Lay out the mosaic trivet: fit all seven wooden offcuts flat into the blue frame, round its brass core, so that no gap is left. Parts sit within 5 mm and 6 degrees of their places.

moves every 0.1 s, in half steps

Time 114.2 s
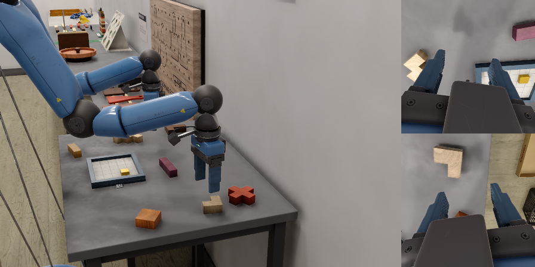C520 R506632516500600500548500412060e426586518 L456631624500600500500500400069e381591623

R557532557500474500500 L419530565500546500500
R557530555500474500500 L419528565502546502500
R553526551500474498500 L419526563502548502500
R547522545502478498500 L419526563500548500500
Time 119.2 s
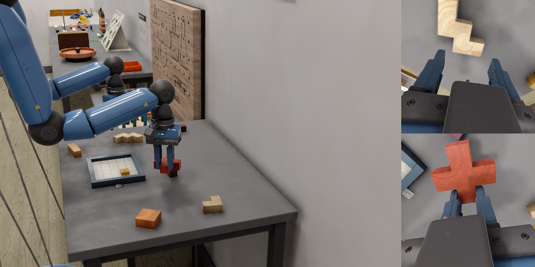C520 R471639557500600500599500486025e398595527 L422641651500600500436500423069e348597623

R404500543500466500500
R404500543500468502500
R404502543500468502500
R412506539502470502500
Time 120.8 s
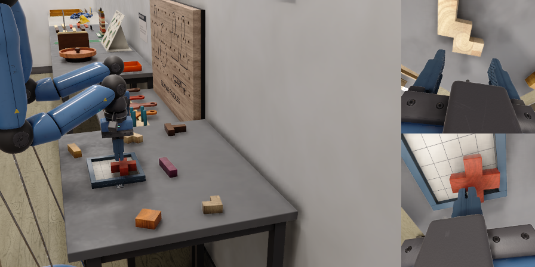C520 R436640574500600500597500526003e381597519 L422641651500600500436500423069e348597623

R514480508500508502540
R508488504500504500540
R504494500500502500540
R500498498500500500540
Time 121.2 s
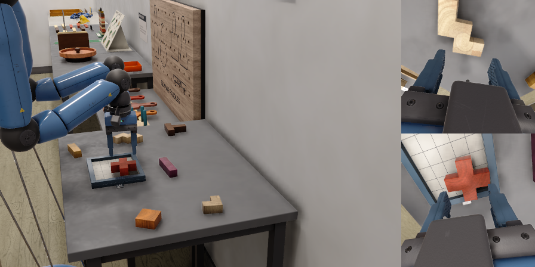C520 R439636575499600501598501521068e384597521 L422641651500600500436500423069e348597623

R500500500500500500526
hold
R500500500
R500502500
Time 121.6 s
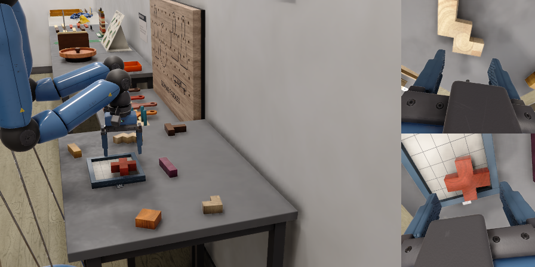C520 R439636575499600501598501521094e384597521 L422641651500600500436500423069e348597623

R498508500
R498516500
R498522498498500498500
R500524500
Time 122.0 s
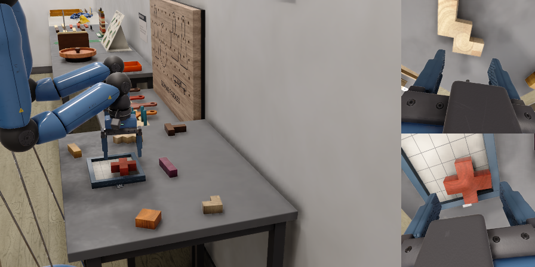C520 R439638575499600500598501520094e383597521 L422641651500600500436500423069e348597623

R498526500
R500528500
R500528500
R500524500
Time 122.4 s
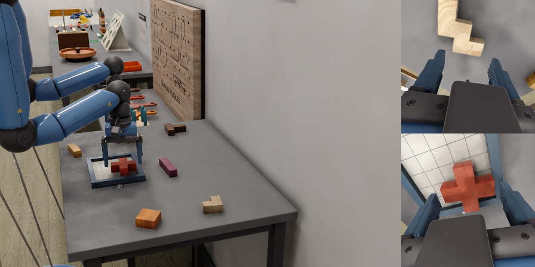C520 R439644575500600500598500520094e382597520 L422641651500600500436500423069e348597623

R500514500
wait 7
R500500500500500500460
R500500500500500500460
R500500500500500500460
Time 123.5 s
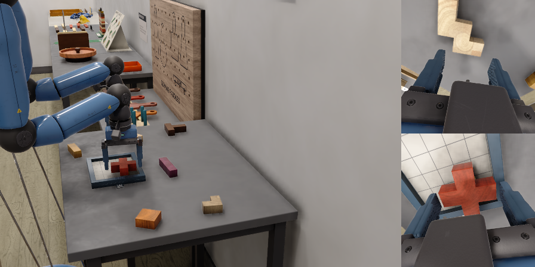C520 R439647575500600500598500521094e382597520 L422641651500600500436500423069e348597623

hold
R500498500500500500460
R500498500500500500490
R500494500500500500490
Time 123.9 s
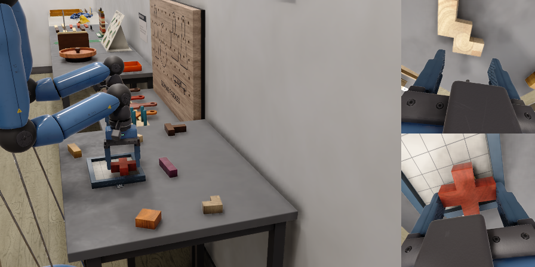C520 R439647575500600500598500521079e382597520 L422641651500600500436500423069e348597623

R500478500500500500490
R500462500
R500450500
R496452502500498500500
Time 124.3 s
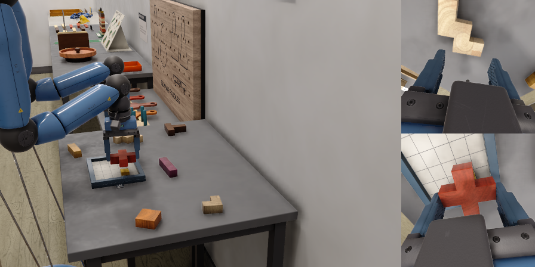C520 R439638575500600500598500521079e383597520 L422641651500600500436500423069e348597623

R488472506500494500500
R478498512500490500500
R470522516500488500500
R468536516500488500500
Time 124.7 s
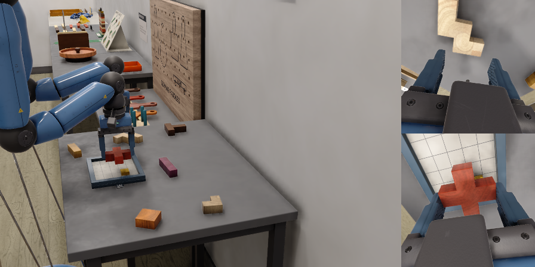C520 R433639578500600499596500528079e382597520 L422641651500600500436500423069e348597623

R476536512500492500500
R486528508500496500500
hold
R500502500
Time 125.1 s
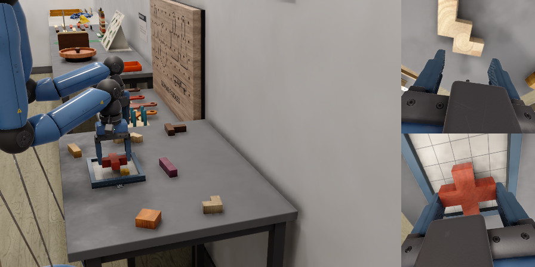C520 R431644580500600499595500531079e381597518 L422641651500600500436500423069e348597623

hold
hold
R500506500 L500502500
R500512500 L500506500
R500516500 L502510500
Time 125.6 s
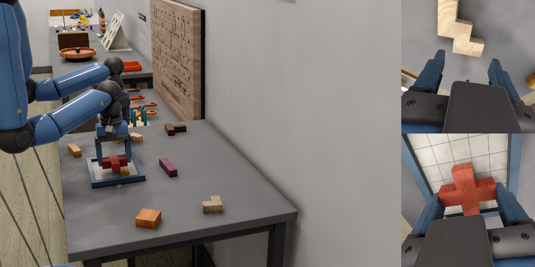C520 R431646580500600499595500531079e381597518 L422642651500600500436500423069e348597623

R500514500 L502512500
R500514500 L502516500
R502514498 L500520500
R502510498 L500524500
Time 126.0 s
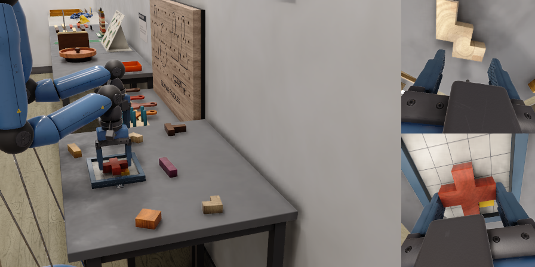C520 R431649579500600499595500531079e381597518 L422645651500600500436500423069e348597623

R500506500 L500528500
L500528500
L500526500
L500516500
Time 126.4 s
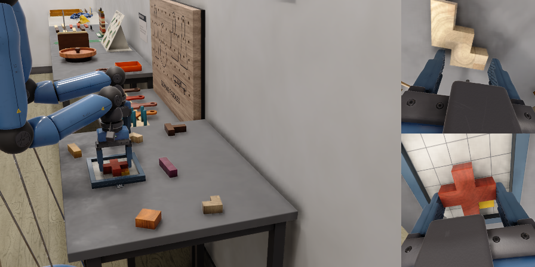C520 R431650579500600500595500531079e381597518 L422652651500600500436500423069e348597622

hold
hold
hold
R500502500500498500515 L500500500500502500460
L500500500500502500460
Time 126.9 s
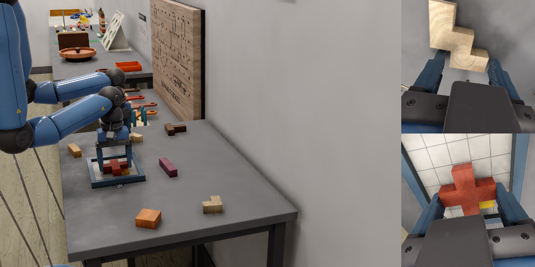C520 R431650579500600500595500531079e381597518 L422652651500600500436500423069e348597622

L500500500500500500460
hold
L500500500500500500460
L500500500500500500490
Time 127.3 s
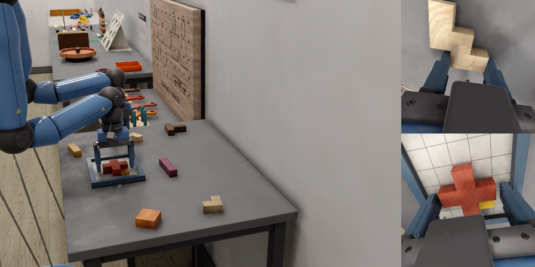C520 R431650579500600500595500532094e381597518 L422652651500600500435500424053e348597622

R500490500 L500490500500500500490
R500472500 L500472500500500500490
R502458492500502500500 L498458492500496500500
R508448480500506500500 L498448476500490500500
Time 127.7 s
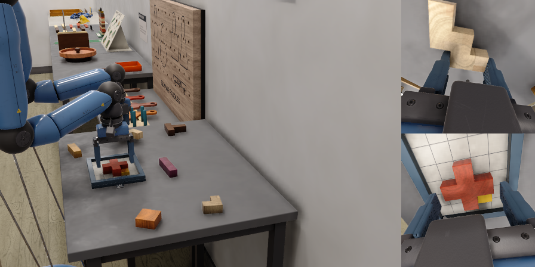C520 R431645579500600500595500531094e381597518 L422647651500600500436500423053e348597622

R516456460500510500500 L496452456500484500500
R525476440500512500500 L493464436500474500500
R533492424500516500500 L491478420500468500500
R537498414500518500500 L491490408498464500500
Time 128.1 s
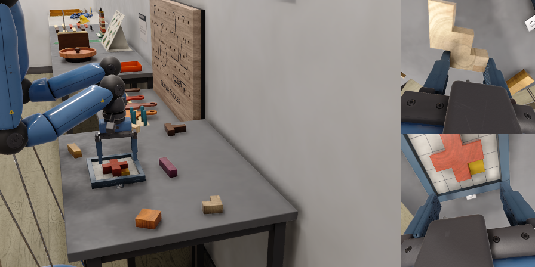C520 R437639567500600500598500522094e377597516 L421639638500600501452501413053e344597622

R539498410498520500500 L491498402498460500500
R541500408498520500500 L491500402498458500500
R541500408498520500500 L491500402498460500500
R541500408498520498500 L491500400498460500500
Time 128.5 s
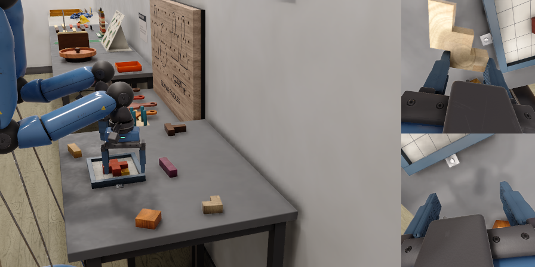C520 R446638547499600500600501507094e374596517 L419638616500600501480501402053e341597624

R541500408498520498500 L491500400498460500500
R541500408500520500500 L491500400498460500500
R541500408500520500500 L491502404498460500500
R541502408498520500500 L493506412498464500500
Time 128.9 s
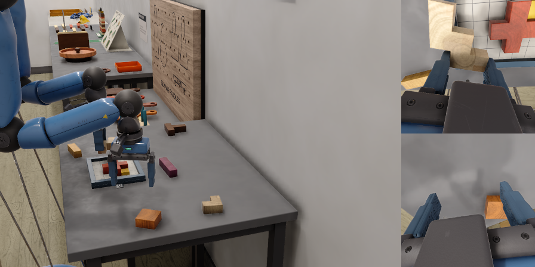C520 R454638526500600501600500492094e377597520 L416639594500600501511501401053e345597625

R541502412498518500500 L495508426498470500500
R537504418498516500500 L495510442498476500500
R531506432498514498500 L496510458500484500500
R525506448498512498500 L498510474500490500500
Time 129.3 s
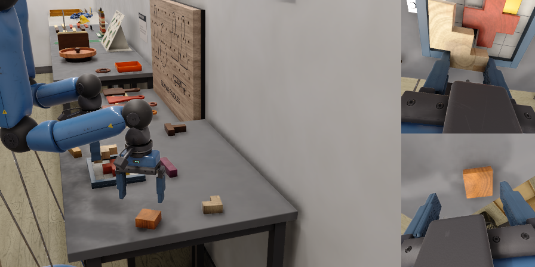C520 R462639509500600501598500479094e385597520 L415641581500600501529501404053e349597623

R516506462498508500500 L500506488
R510506476498506500500 L500502496
R506506488
hold
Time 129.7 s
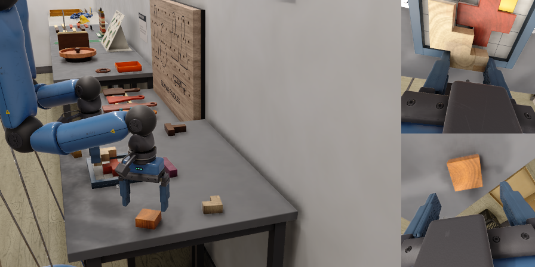C520 R465641503500600500597500474094e388597520 L415642579500600500531500405053e350597623

hold
L498500500500498500500
hold
hold
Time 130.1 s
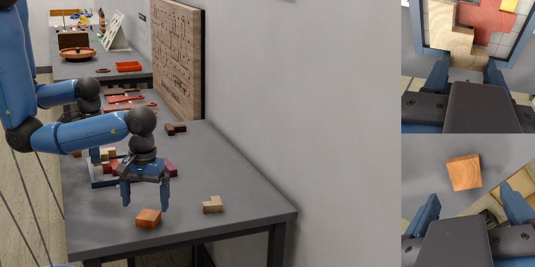C520 R465641503500600500597500474094e388597520 L415642579500600500532500405053e349597623

R500502500500500500475 L500502500
R500504500 L498508502
R498510500 L498512502
R498514500 L500514500
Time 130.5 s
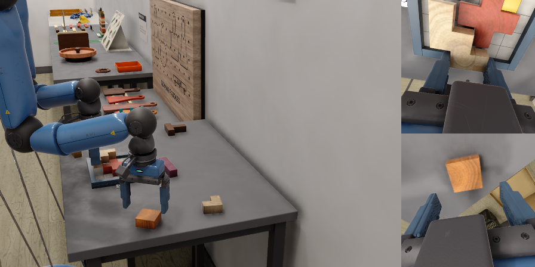C520 R465643503500600500597500474086e388597520 L415644580500600500532500405053e349597623

R498518500 L502514500
R500520500 L502514500
R500524500 L502514498
R500526500 L500514500
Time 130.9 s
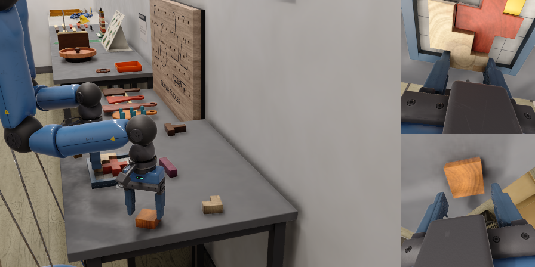C520 R465648503500600500597500474069e387597520 L415647579500600500532500405053e349597623

R500528500 L500512500
R498526500 L498512500
R498516500 L498510500
L498506500
